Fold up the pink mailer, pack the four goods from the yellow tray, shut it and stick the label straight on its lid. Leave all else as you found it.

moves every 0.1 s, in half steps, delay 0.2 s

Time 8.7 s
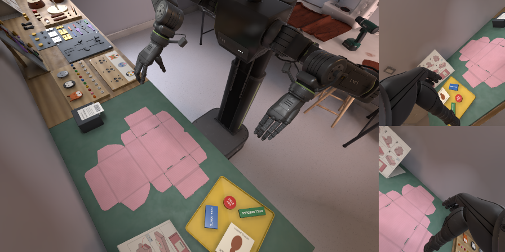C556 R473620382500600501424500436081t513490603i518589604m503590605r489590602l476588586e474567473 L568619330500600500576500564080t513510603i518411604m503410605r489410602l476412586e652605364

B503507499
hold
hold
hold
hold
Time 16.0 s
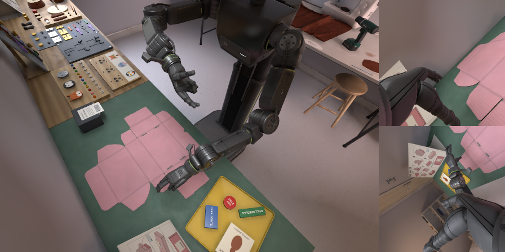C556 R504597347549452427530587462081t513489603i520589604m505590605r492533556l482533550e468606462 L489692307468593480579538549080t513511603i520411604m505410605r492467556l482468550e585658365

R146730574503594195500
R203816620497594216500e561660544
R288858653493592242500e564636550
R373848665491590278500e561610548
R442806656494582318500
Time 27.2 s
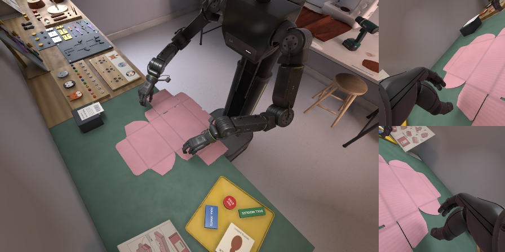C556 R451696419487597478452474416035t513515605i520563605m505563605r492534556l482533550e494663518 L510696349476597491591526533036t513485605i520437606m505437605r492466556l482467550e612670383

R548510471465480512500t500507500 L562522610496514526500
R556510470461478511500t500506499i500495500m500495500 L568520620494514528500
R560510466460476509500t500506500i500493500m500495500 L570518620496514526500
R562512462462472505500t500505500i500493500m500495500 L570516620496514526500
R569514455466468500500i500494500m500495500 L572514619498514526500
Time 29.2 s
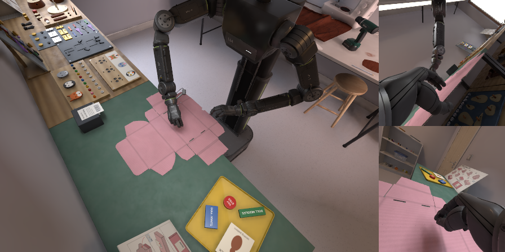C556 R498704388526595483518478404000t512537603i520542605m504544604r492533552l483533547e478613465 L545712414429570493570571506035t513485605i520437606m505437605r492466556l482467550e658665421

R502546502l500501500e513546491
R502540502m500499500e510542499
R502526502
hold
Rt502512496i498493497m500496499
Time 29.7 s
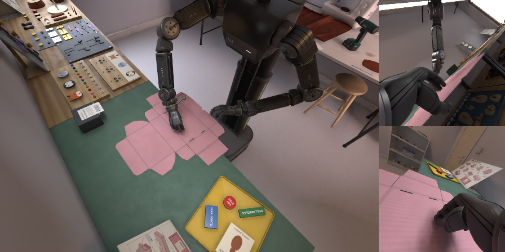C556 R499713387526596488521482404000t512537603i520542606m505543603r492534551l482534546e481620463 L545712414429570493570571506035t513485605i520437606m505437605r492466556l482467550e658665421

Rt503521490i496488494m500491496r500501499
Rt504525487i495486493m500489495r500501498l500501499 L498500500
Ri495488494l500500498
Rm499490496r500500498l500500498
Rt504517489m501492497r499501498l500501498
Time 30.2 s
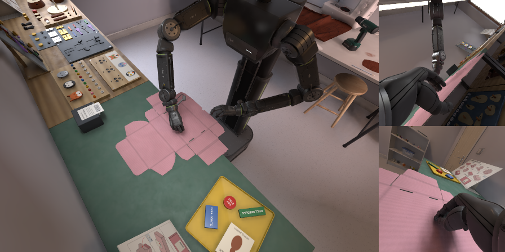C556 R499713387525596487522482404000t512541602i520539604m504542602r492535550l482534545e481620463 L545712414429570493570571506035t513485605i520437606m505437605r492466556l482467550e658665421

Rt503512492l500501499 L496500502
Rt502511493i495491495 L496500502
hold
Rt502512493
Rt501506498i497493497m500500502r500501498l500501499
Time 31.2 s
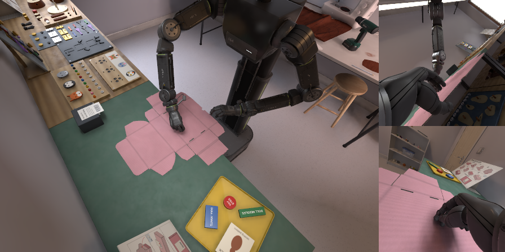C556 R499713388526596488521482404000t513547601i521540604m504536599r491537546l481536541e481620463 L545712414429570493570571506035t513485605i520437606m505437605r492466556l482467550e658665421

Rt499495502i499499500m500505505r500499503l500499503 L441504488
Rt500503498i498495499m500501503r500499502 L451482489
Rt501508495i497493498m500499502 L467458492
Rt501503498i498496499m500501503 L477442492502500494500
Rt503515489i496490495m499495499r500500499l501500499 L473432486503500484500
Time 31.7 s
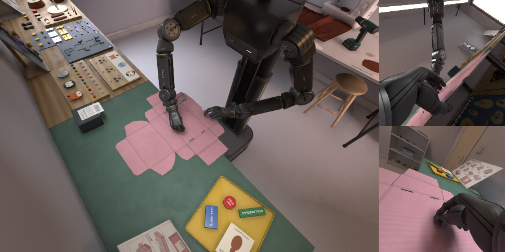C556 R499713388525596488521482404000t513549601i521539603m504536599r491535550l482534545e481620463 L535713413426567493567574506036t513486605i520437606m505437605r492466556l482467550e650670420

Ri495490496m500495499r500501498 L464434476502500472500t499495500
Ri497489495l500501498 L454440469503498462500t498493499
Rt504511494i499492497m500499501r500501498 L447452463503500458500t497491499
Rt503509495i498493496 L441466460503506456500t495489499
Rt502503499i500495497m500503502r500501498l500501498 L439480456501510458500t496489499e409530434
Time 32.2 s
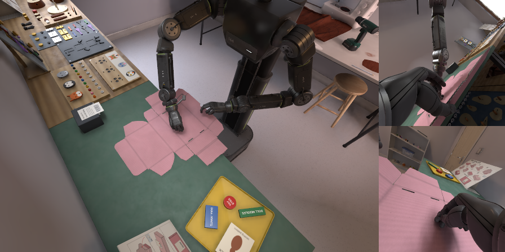C556 R499713388525596488521482404000t511549599i518538604m504533599r492536548l482535544e481620463 L528700408441580495580559508040t515490605i520437606m505437605r492466556l482467550e646673419

R502512504t503496503i503499498m500507503r500501498 L439490454502510464500t495489499e407522430
Rt502491505i504503499m500510504 L443500456500506474500t495489499
Rt500492504r500499501l501499501 L451510461499504484500t495490499
Rr500499503l501499503 L462518469499502492500
Rt500498501i500498500m500504504r500499504l501498504 L470520474
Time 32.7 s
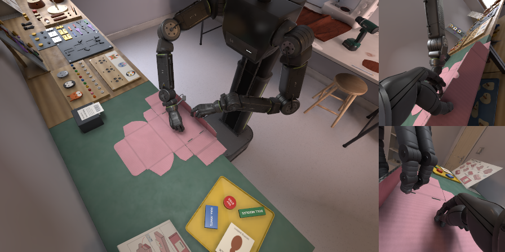C556 R499714388525596488521482404000t513549602i520539602m504535598r492536546l482536542e481620463 L517699399461592498592539504035t513485605i520437606m505437605r492466556l482467550e629677407

Rt501508495i498493498m499500502r500499502l500499502 L479518481
Rt502509494i497493498m499499502 Lt497493498
Rt501503497i497497499m500501503r500500499 L512498495
Ri498497499 L544482497498500504500
Rt503511492i496492497m500497500r500501498l500501499 L576478495499498508500t497497499
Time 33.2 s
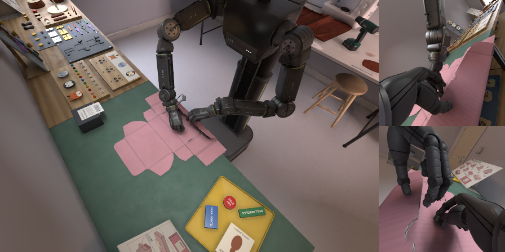C556 R499713388525596488521482404000t513553599i521537602m504535599r492535550l482534545e481620463 L513702396462593499593538504033t513482604i520437606m505437605r492466556l482467550e624677404

Ri496491497m500496500l500501498 L598486491499492512500t497500500
Rt503511492i496491496 L609500487499484512500t498502501
Rt502506497i498492497m500499501 L615512480499472514500t499503501
Rt500498502i499497498m500504503r500501498l500501498 L612514468497462512500t500504501
Rt499488507i500503500m500509506 L605512455497456512500t501504501
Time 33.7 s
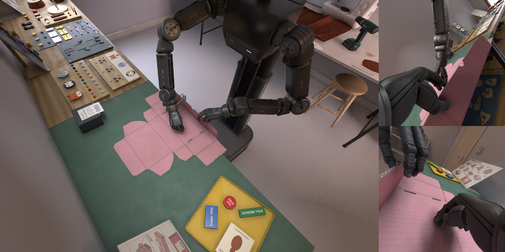C556 R499713388525596488521482404000t513553598i521537604m504532599r492536548l481535543e481620463 L532700394456590495589544511030t510480604i520437606m505437605r492466556l482467550e645672409

Rt499486506i499502499m500510506r500499502l501499502 L583508456495462508500t502504501
Rt499488505m500510506r500498505l501498504 L552506470496474504500t502502500
Rt499488503i500501498r500498506l501498505
Rt498490503r500499505l500499504
Rt499495502i499498499m500506505
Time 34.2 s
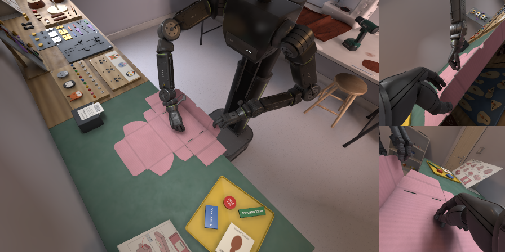C556 R499713388525596488521482404000t513547602i521541604m504534599r492534551l482533546e481620463 L547701386453587483581550530034t512484605i520437606m505437605r492466556l482467550e656667424

Rt502514492i496490496m499498500r499500500l500501500
Rt502518488i495488495m499496499r500500498l501500498 L498500498500502500500
Rt499497501i498499500m500505505 L481502489500506500500
Rt501513492i496492497m500499502r500500498l500500498 L460504479500512500500
Rt502514491i497490496m500498501r500500498 L446498472500522500500
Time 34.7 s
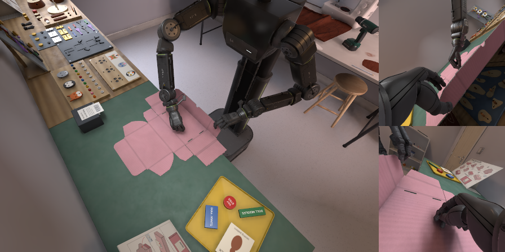C556 R499713388525596488521482404000t514549600i520539603m504533598r492534552l482533546e481620463 L546701386453587483581550529035t512484604i520437606m505437605r492466556l482467550e656667423

Rt502512492i496492497m500499501r500500498l500501498 L442490472500534500500
Rt501506496i496495498m500501503r500501498 L448484475500542500500
Rt502505497i498493497 L453482481500546498500
Rt501503499i498495498m500503503r500501498l500501499 L457484489500546498500
Rt501498502i500497498m500505503r500501498l500500498 L460486495500546496500t501498500
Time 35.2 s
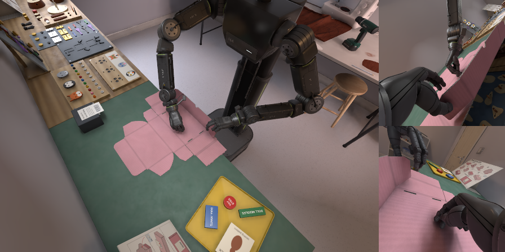C556 R499713388525596488521482404000t512551599i519539604m504532599r492535549l482534544e481620463 L535700381450587494586550510037t512486605i520437606m505437605r492466556l482467550e650664394

Rt500492504i501501499m500509504l500500498 L458488505502546496500
Rt499490504i501503499m500510505r499501500l500500501 L459490513502548494500t500497500e410392358
Rr500500502l500500503 L463494517500544494500e399388377
Rt499492503i500501500r500499503 L467498512497538492500t500496500e414422418
L469498518495538490500
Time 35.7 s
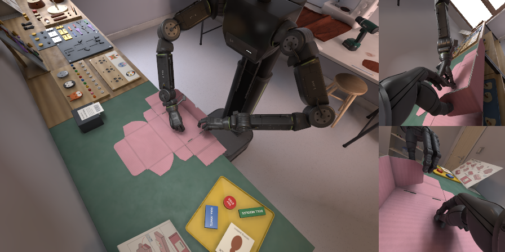C556 R499714388525596488521482404000t513548601i521540603m504533598r491536548l482535544e481620463 L526698383453588511585548480037t513486605i520437606m505437605r492466556l482467550e634645363

Rt500503499i498495499m499504504l501499501 L470496536495542490500
Rt502513492i496491497m499499501 L473496552497546492500
Rt503516490i496489496m499497500r500501498l500500499 L480500561495546490500
Rt502511492i496492497m499499501 L486504565493544490500t500498499
Rt500503498i498494498m500503503 L493510569491540489500
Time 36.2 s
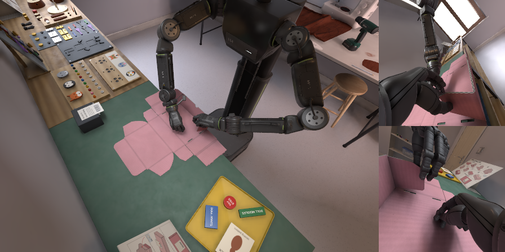C556 R499713388526596488521482404000t514552599i520539603m504532598r492535550l482534546e481620463 L521698390464591521578541454035t513484605i520437606m505437605r492466556l482467550e622643359

Rt501499500i500495498m501506504 L500514566491536489500
Rt500500499i497497499m501505504r500500501 L508520564491530487500
Rt501506496i496494497m500501502 L514522555489524489500
Rt501504498i497495497m500503502r500500499l500501499 L515524547489518489500
Rt500498502i498497497m500505503l500501498 L514518531491510491500
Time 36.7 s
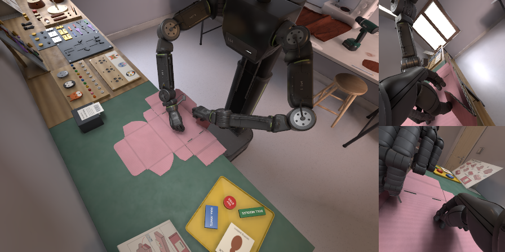C556 R499713388526596488521482404000t514552598i520539604m504531598r492536549l482534545e481620463 L521701403477595522567532433034t512483604i520437606m505437605r492466556l482467550e613645359

Rt499490506i500500499m500509505r499501498 L507510520t501500501
Rt498488506i500501500m500509506 L500494500500498498500
Rm500509506r500500501l501499501 L491472481502490504500
Rt498487504i501502500m500510506r500499503l501499503 L486454465506484506500t502500500
Rm500511506r500498505l501498504 L483442459507482508500
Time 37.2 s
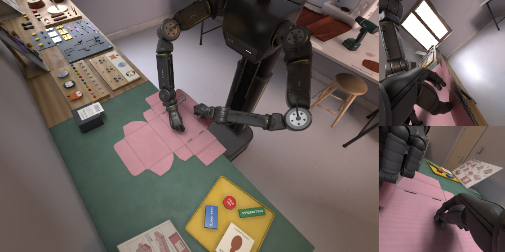C556 R499713388526596488521482404000t513549601i521540603m504532598r491536547l482535543e481620463 L523702406481596520566527430034t512483605i520437606m505437605r492466556l482467550e612645359

Rt499488504r500498505l500499504 L483432451507480508500e519466483
Rt499489504m499510506l500499503 L482420445507480508500t500501500
Rt500497502i499498500m499506505r500500501l500500501 L485432453504484506500
Rt500503498i498495499m499503503r500501499l500500499 L490456473
Rt501504497r500500498 L495482490502496502500
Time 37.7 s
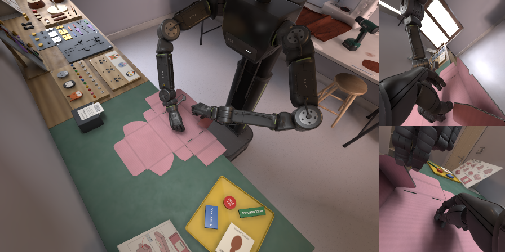C556 R499714388525596488521482404000t513549602i521540603m504533598r492534553l482533548e481620463 L519688396474594521574533441035t513484605i520437606m505437605r492466556l482467550e616638356

Rt501501499m500504504r500500498l501501498 L500494498
Rt501501499i497496499m500503503r500501498
Rt503513490i495491496m499497500r500500498l501501498
Rt503513490i495491496r500500498
Rt502510493i496491496m500498501r500500498l500500498
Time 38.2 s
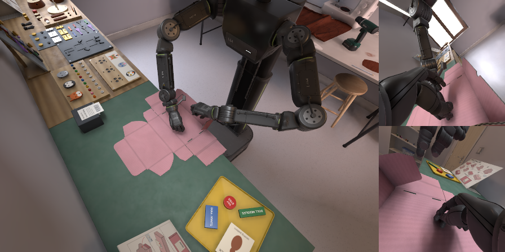C556 R499713388526596488521482404000t513551599i520539604m504533598r492535550l482534546e481620463 L519686394473594521574535443035t513484605i520437606m505437605r492466556l482467550e617637355

Rt501505497i497493497m500501502r500501498l500501499
Rt500506497m500501502l500501499
Rt500501500i498497498m500503502r500501498l500500498
Rt500494504i499500499m500507504l500500498
Rt498487506i500503500m500510506
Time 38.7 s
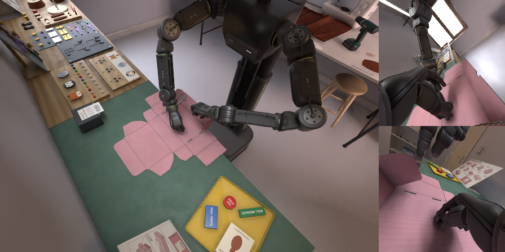C556 R499713388525596488521482404000t513552598i521538603m504531598r492535548l482535543e481620463 L519686394472594521574535443035t513484605i520437606m505437605r492466556l482467550e617638355

Rt498489505i500502500m500509506r500500501l500500502
Rr500499503l500499503
R498498506m499509505 L498500500500498500500t499504500i500497500m500496500
R493470517500502500500l501499502 L494504496500488500500t499507500i500493500m500493500
R482448535498506500500t499491503i501500500r500500501e461466553 L491508493500478502500i500494500
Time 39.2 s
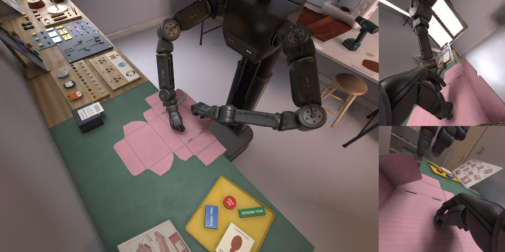C556 R499713388525596488521482404000t513549601i521540603m504532598r492535549l482534544e481620463 L519686394473594521574535443035t513485605i520437606m505437605r492466556l482467550e617638355

R468448566496512502500e444474598 L491510489498472504500
R456464597494516504500t499492503 L493510488500470504500
R452482616494520506500 L491510489500470506500
R452492624495522508500 L491510485502470506500
R454496625495522508500 L491512481503470508500
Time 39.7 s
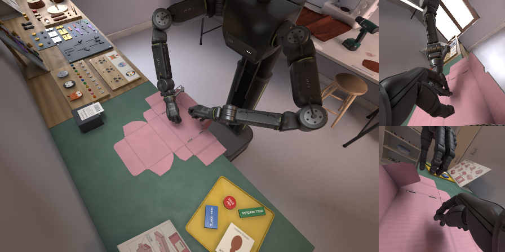C556 R493706399522596485515481403000t513548601i521539603m504538601r492535550l482533546e473616477 L517688391468593516582536456048t512491605i520430606m505430605r492466556l482467550e619637355

R458498625495522510500m500503502 L492516474503470508500
R462496627495522512500 L492516470503472510500
R464496627495524514500m500503501 L492518464505472512500
R467492629497524514500 L491520459505472514500
R467490629497524514500t498493503i501501501 L491524451507474514500
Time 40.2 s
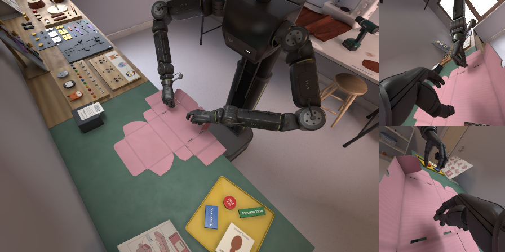C556 R483705425512597478500478403000t513547601i521539603m504538601r492535550l482533546e469624513 L514691386460591511587542475048t512491605i520430606m505430605r492466556l482467550e622643359

R468488626499524514500m501503502 L490526441507480516500
R472492616501522514500t498491503i501501501m501504502 L489526433507488518500
R482508583501516510500t498490503i501501501r500500502l500500502 L491524422507492520500
R491526549t497490503i501501500r500499503 L492522414505498520500
R497542520500504502500r500499503l500500503 L496520406505504518500
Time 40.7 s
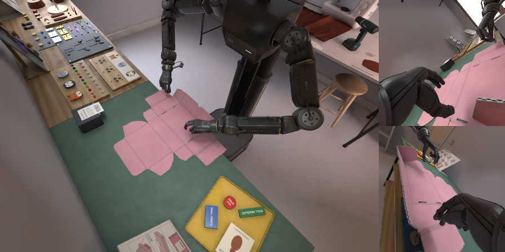C556 R476703450498597476486476404000t514547602i522540604m504538601r492535550l482533546e480626544 L511696375449585510585552490048t512491605i520430606m505430605r492466556l482467550e624647362

R500546506i501501500 L500514404501512516500
R502540502r500500501 L502508408499520514500
R502530500 L504504414499526514500
R504522502 L506500415497528512500
R502518502t496491503 L503506428499526512500
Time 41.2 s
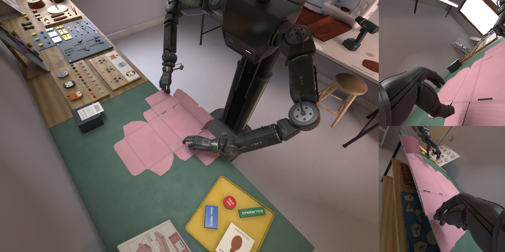C556 R475711454496597476484476404000t514546602i522541604m504538601r492534554l482533549e484630547 L510699356439578515576563486048t512491605i520430606m505430605r492466556l482467550e610632353

L495524454501516514500
Rr500500501 L485540487503508514500
L473544514503502512500
Ri502501501 L464534529
Rm500504503 L458520535
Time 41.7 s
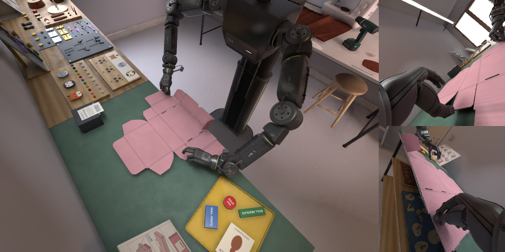C556 R475713454496597476484475404000t514546603i522540604m504538601r492534554l482533549e485633547 L508703345434571524567570476048t512491605i520430606m505430605r492466556l482467550e596636356

L460510533
Ri502502501 L472504524t502498500
Rt496491502 Lt505496500
Rt496492502i502502501 Lt506495500
Rt497495501i501502501m500504503 L498498506t508494501
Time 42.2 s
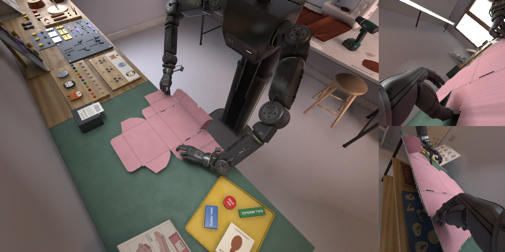C556 R475714454496597476484475404000t513545603i522539604m504537601r492534555l482533549e485633547 L501707350433570524566572476052t507495604i520430606m505430605r492466556l482467550e589642361

Rt501519487i496490495m499493496r500500498l500500499 Lt508494501
Rl500500498 Lt509494501
Rt502518489i498489495r500500498 Lt508494500
Rt505517489m499496499r500500498l501500498
Rt506519489r500500498l501501498
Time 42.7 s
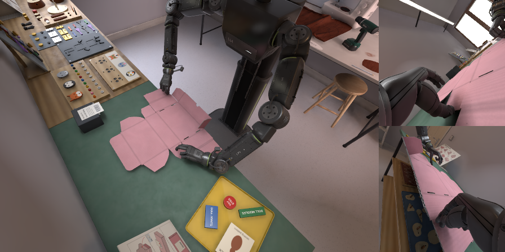C556 R475713454496597476484475404000t509546601i515535602m504532598r492534553l482533547e485633547 L500707351432570524566572476047t514490605i520430606m505430605r492466556l482467550e589642361

Ri501493497r500500498
Rm500498500r500500498l500500498 Lt503498500
R502494500t506516491i501495498m499499501r500500498l500500498 Lt503499500
R502484500t503507497i503499499m499502503r499500498 Lt502499500
R502466500t503497502i505504501m499507505r499500498l500500498 Lt502500500
R504452498t501495503i505505502m499509505r500501498l500501499 Lt499501500
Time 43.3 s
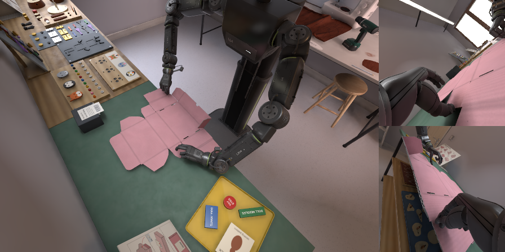C556 R475713454496597476484476404000t511546601i516535602m504532599r492534550l482534545e485633547 L500707351433570524566572476046t514489605i520430606m505430605r492466556l482467550e589642361

R507452483498496498500t500495502m499507503r500502500l500501500 Lt497502500
R513460461496492496500t499494502i501502501r500501501l500500502
R521480426495486492500r500500502
R527498398493482488500t499495502m500504502r500500502l500499502 Lt499501500
R530506378495478488500
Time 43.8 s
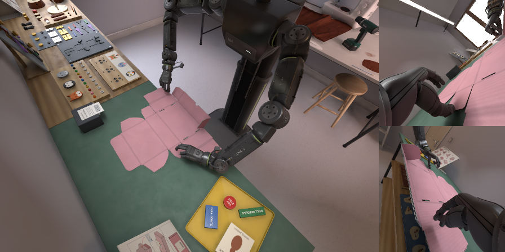C556 R476705450498597474486474404000t513546601i522540604m504537602r492535549l482535544e481628544 L500707351432570524566572477047t514490605i520430606m505430605r492466556l482467550e589642361

R533506371497476486500i501500500r500500501
R535502367499474488500t498495502 L502498502500500502500
R535500369503474488500
R537496369505472488500i501500501
R537490369509472489500m500504502l500500501
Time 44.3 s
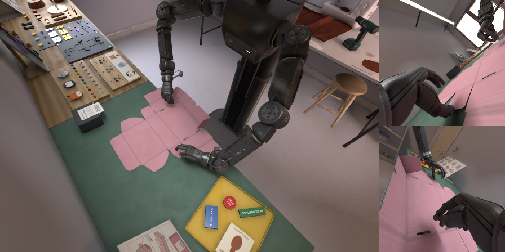C556 R483706424512596473499473404000t514546601i522540604m504537602r492535551l482534546e471629516 L500707351432569524565572477048t513491605i520430606m505430605r492466556l482467550e589643361

R537486369513472491500t498494501r500500501
R536486377514474493500t497492502i500501500m501505502r500499502l501500502e536426297
R531498402512480495500r500499503l501499502e547456340
R525516432510486497500t497494502i501500500m500504502e547494389
R516534465506492500500t497496501r500500501e534524440
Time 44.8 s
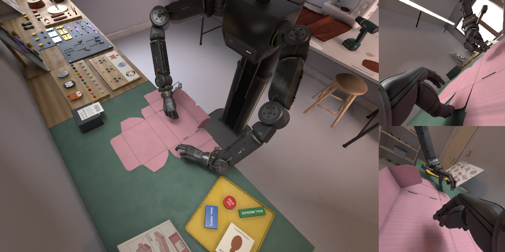C556 R491705397524596484516479404000t514545601i523541605m504537601r492534552l482534547e473615475 L500707351432569524565572477048t513491605i520430606m505430605r492466556l482467550e589643361

R509542487t497495502r500501499l500500499
R504544500
R502536502
R500524502t497494502
L502498502
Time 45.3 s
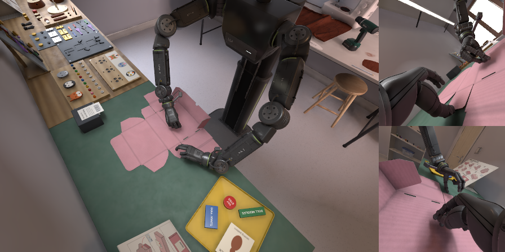C556 R494712391526596488521483404000t514545601i523541605m504537601r492535553l482533547e478621468 L500707351432569524565572477048t513491605i520430606m505430605r492466556l482467550e589643361

Rt497495501
Rt498496501
Rt499507497i498495498m500501502
Rt501517491i496490496m499496500r500500498l500501499
R495488512t502519488i495488494m499494498l500500498 L504500502498502498500
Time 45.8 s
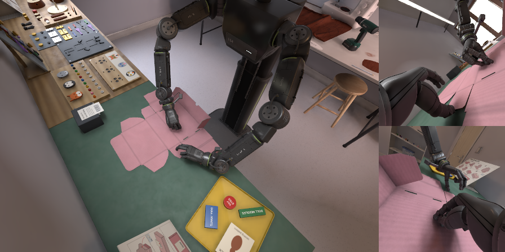C556 R494713390525596488521482404000t513545601i523541605m504535599r492535553l482533547e479621467 L501707351432569524565572477048t513491605i520430606m505430605r492466556l482467550e589643361

R490458525498504500500t501510494i496492496m500498501r500500498l500500498 L510502501498508494500
R479446552496510502500t499502499i499496498m500502503r500500498l500501498 L514506505497508492500
R468452584494516504500t503517490i499488494m499497499 L515508513
R461472611494520504500t502516491i496492496m499497498r499501498l500501499 L517508519
R458488623494522506500t502514492m499497498l500501499 L517506519t500501500
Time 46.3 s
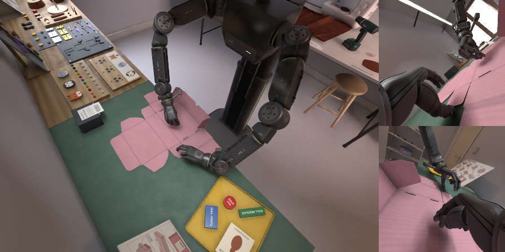C556 R491707397523596486517481403000t513547600i520539604m504534600r492535550l482534545e472616478 L502708351435571526566570474047t513490604i520430606m505430605r492466556l482467550e589642361

R460496627495524508500t502506497i500495498m500502501r500501498l500501498 L515502519500502500500
R462496627495524510500t499497502i499500500m500506503r500501498 L515502517t501504500
R465496629495524512500t499489505i500504501m500509504 L517500517t501506500
R467496629497526512500t500492504i500502500m500507503r500499502l501499502 L517500517
R469494628497526512500t500493503r500499504l501498503 L513498507t502507501
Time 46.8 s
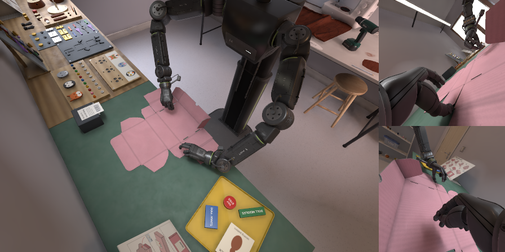C556 R482705423514597478501478402000t513546601i521540605m504536601r492536547l482535543e469622513 L505709355436572526566570473044t512487604i520430606m505430605r492466556l482467550e593641359

R473492630499526514500t499494502l501499503 L506494496t502508501
R473488630499526514500 L497490484t502508500
R475486628501526516500m499505503l500500501 L491490481t502508500
R481496604501522512500t499493502i500499501 L487490479500500504500
R491516569501514508500 L485490479502500506500t499503500
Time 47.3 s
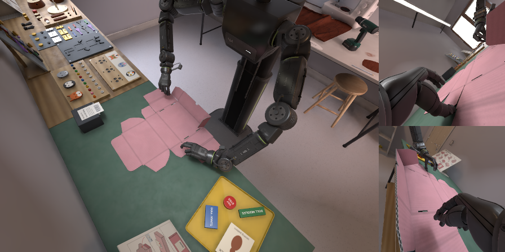C556 R475703450500597476485476404000t513547602i522541604m504537601r492535551l482534546e480625544 L506708354436572527566570473050t514493605i520430606m505430605r492466556l482467550e594640359

R498536532i501499500 L487492483502498506500t499500500
R501548510t499493502 Lt499496500
R502540500t498492502i500501500m500505503r500499501l500500501
R502524500r500499502l500499502 L500498500500500502500t499496500
Rt498495501i500500501m500504502
